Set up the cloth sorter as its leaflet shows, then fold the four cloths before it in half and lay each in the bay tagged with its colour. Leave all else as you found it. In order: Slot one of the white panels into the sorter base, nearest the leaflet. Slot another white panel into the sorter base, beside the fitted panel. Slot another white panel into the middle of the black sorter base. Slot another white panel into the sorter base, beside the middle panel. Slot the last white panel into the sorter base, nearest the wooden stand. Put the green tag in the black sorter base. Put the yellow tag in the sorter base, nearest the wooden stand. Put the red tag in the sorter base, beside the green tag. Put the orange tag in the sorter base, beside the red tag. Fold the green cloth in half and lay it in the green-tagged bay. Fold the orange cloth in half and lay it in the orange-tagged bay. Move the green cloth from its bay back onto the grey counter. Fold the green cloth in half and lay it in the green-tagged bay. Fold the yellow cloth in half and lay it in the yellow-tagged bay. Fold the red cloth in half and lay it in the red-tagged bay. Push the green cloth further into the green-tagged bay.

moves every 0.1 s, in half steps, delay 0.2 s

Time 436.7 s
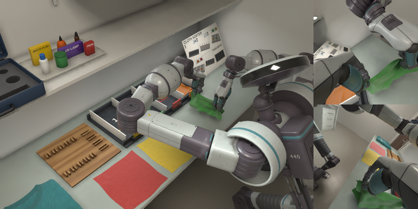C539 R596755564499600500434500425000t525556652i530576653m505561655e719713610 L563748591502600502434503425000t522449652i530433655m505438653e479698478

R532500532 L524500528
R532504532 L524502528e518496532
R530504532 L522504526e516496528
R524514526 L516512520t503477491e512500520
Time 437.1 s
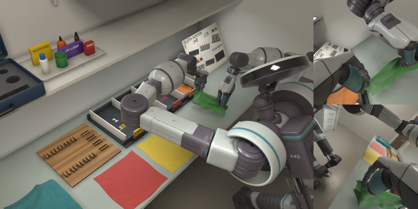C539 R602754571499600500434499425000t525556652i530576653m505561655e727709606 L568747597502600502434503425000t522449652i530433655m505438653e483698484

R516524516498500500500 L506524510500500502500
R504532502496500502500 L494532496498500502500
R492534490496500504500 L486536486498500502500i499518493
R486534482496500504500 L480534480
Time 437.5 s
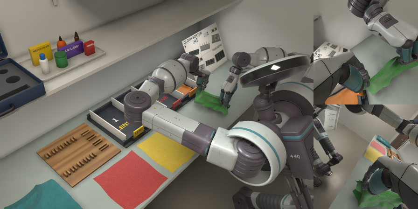C539 R606757576499600499434498425000t525556652i530576653m505561655e732707602 L571751600501600501434502425000t522449652i530433655m505438654e485698489

R484530480496500504500 L478534478500502502500
R482526480494500506500 L474532476t502476490m501507496
R482522478494500506500 L474530474498500500500i498518492e484510472
R482520478494500504500 L474528474
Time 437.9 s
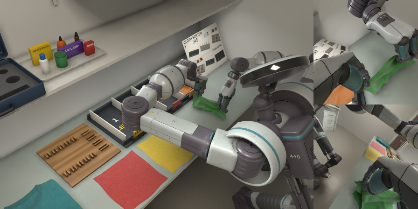C539 R603764573496600495434494425000t525556652i530576653m505561655e732709603 L567758596500600501434501425000t522449653i531433655m505438654e483702486

R482518476494500504500 L472528474
R480520476494500506500 L472528474
R480520476496500506500 L472528472
R480518478496500506500 L472528472
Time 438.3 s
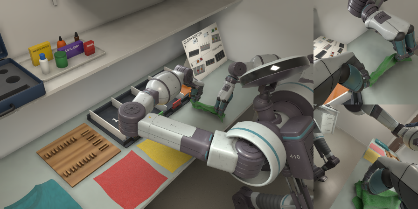C539 R599768568493599491434488426000t525556652i530576653m505562655e729712604 L562764590501600500434500425000t522449653i531433655m506438654e480705480

R480516478494500506500 L472528472e486510466
R480516476494500504500 L472526472
R480516474494500504500 L470522472
R476514470496500504500 L470518470
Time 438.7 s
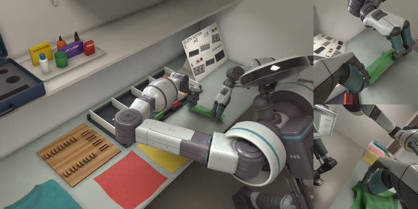C539 R595771564489599487435483426000t525556652i530576653m505562655e726715606 L557770584500600500434500425000t522449653i531433655m506438654e477708472

R472512466496500504500e478516514 L468514470
R470508464496500504500e474514516 L468508470
R470506466496502504500 L468506470
R474506468496502504500 L472504472
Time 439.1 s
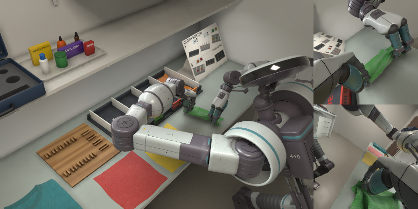C539 R589774557486598484435479427000t525556652i530576653m505562655e722718608 L551773578501600500434500425000t522449653i531433655m506438654e474711464

R478504472 L478502476e492496472
R484502478498500502500 L482502482
R488500484 L486500488
R494502490 L490500494
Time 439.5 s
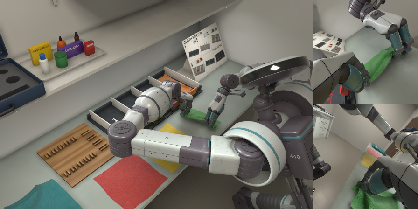C539 R584775551484597482435476427000t525556652i530576653m505562655e716722611 L546774572501600500434500425000t522449653i531433655m506438653e472711457

hold
R500500498
hold
Rt499521490m502491495 L498500500
Rt498509495i500495498m501500497
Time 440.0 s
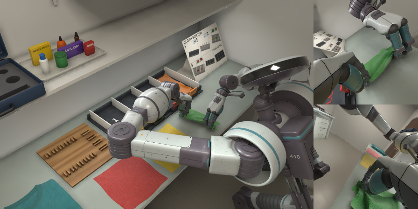C539 R583775550484597482436476428000t525556652i530576653m505562655e714724612 L545774571501600500434500425000t522449653i531433655m506438654e472711455

Rt496485501i500507501m501515500
Rt495467502i500515502m500528501
Rt496467501i500517501m501524500
Rt499477500i500511500
Rt500492499i500504500m500508499
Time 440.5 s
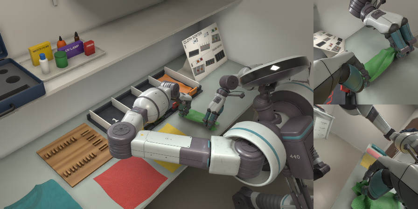C539 R583775550484597482435476428027t522537654i530586655m506581655e714724612 L545774571500600500434500425000t522449653i531433655m506438653e472711455

Rt500498500
hold
hold
hold
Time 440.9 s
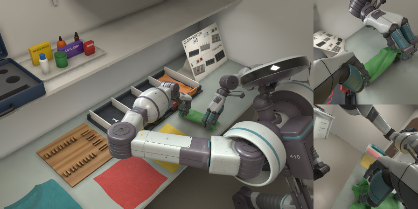C539 R583775550484597482435476428050t521522653i530594655m506593654e714724612 L545774571500600500434500425000t522449653i531433655m506438653e472711455

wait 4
R500496500
R500490500
R502484500502500498500
R502480502504500496500
R502476502506500494500
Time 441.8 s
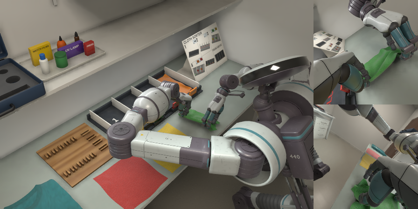C539 R583773550484597482435476428050t521522653i530594655m506593654e714723612 L545774571500600500434500425000t522449653i531433655m506438653e472711455

R502472502506500494500
R502470504508500494500
R504472508510500492500
R510480514510500490500
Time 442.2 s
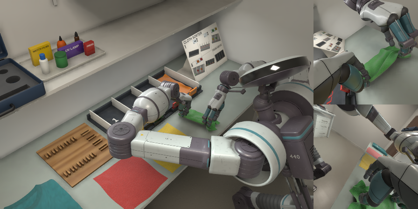C539 R583768550488598486435481427050t521522653i530594655m506593654e713722613 L545774571500600500434500425000t522449653i531433655m506438653e472711455

R514488518510500488500
R514494520510500490500
R510496518508500492500
R508498512506500494500
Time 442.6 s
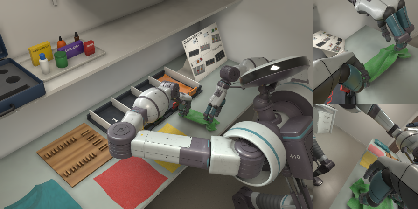C539 R586764554495600494434492426050t521522653i530593655m506593654e711720614 L545774571500600500434500425000t522449653i531433655m506438653e472711455

R506500508504500496500
hold
R502500502502500498500
hold
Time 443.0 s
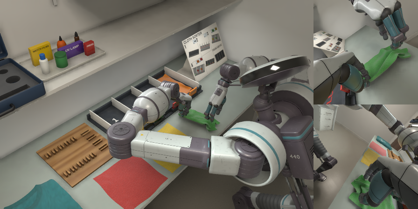C539 R588764557498600498433497425050t521522653i530593655m506593654e710719614 L545774571500600500434500425000t522449653i531433655m506438653e472711455

hold
R500504500t500503500i500498500m500499500
R502510500t500505500i500495500m500495500
R502516500e502498498
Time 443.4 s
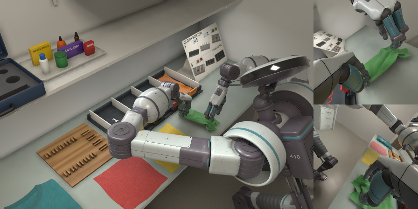C539 R588764557499600499433498425050t521522653i530593655m506593654e710719614 L545774571500600500434500425000t522449653i531433655m506438653e472711455

R504520500t500503500m500499500e508494498
R504526502t501510498i500493498m500498499e506502496
R506528500t500501500i500499500m500499500e508504496
R506530500t500505499i500496499m500497499e506508494
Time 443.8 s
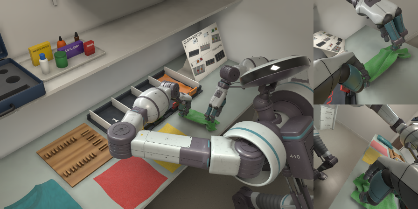C539 R588768557499600499433498425041t521527653i530589655m506590654e711718614 L545774571500600500434500425000t522449653i531433655m506438653e472711455

R506530500t499496501i500503501m500500501e506510494
R504528500e506508496
R504522500e506500498
R502516502e506500498
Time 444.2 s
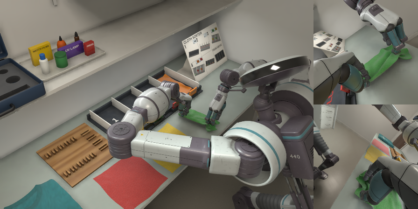C539 R589774557499600498433498425036t522531653i530586654m506588654e712720613 L545774571500600500434500425000t522449653i531433655m506438653e472711455

R502512500t500499500
R502508500
hold
hold
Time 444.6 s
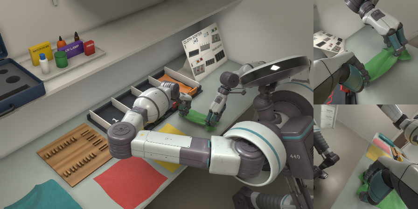C539 R590777557498600498433498425039t521528653i530588655m506588655e713721612 L545774571500600500434500425000t522449653i531433655m506438653e472711455

R500504500t500502500i500498500m500498500
Rt500505500i500495500m500495500
hold
Rt500505500i500494500m500495500
Rt500505500i500494500m500495500
Rt500505500i500494500m500495500
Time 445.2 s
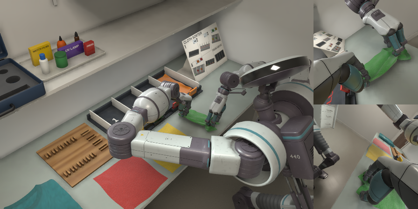C539 R590777557498600499433498425034t521530653i530584655m506585655e713721612 L545774571500600500434500425000t522449653i531433655m506438653e472711455

Rt500506500i500494500m500495500
Rt500507500i500494500m500495500
Rt500508499i500494500m500495500
Rt500503499i500494500m500495500
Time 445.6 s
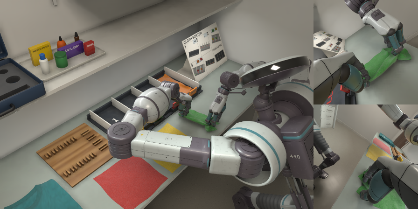C539 R590777557499600499433498425026t521532654i530578655m506580655e713721612 L545774571500600500434500425000t522449653i531433655m506438653e472711455

Ri500493500m500495500
Ri500493500m500495500
Ri500492499m500494500
Ri500491499m500494500
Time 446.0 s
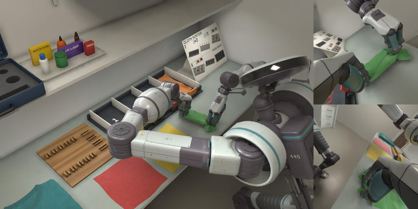C539 R590777557499600499433498425017t521535653i530571655m506574655e713721612 L545774571500600500434500425000t522449653i531433655m506438653e472711455

Rm500494500
Rm500494500
Rm500494500
Rt500502500m500499500
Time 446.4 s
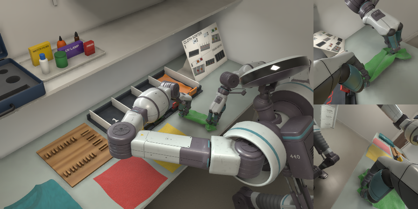C539 R590777557498600498434498425009t521535653i530562655m506568655e713721612 L545774571500600500434500425000t522449653i531433655m506438653e472711455

Rt501512498i500494498m500497498
Rt502522494i499488495m501494496
Rt503527491i499483493m501491496
hold
